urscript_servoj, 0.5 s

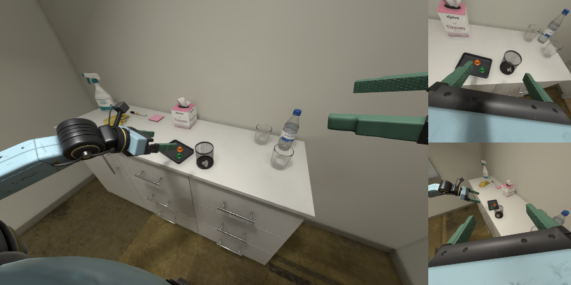R joints 60 43 -22 136 -96 69 8, 367 -82 411, 44 84 -31, 90 -40 18, 110. L joints -37 66 38 143 -128 50 30, 392 347 199, 82 -21 -53, -24 -97 1, 110. Torso joints 251. Camera 101 33 495, 73 30 -62, 38 -93 0
servoj([1.0462, 0.7544, -0.3781, 2.3791, -1.6769, 1.2097, 0.1396]) # right
rq_move(0) # right
servoj([-0.6511, 1.1606, 0.6603, 2.4922, -2.2369, 0.8762, 0.5221]) # left
rq_move(1) # left
set_torso([0.251])

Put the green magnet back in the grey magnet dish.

halt
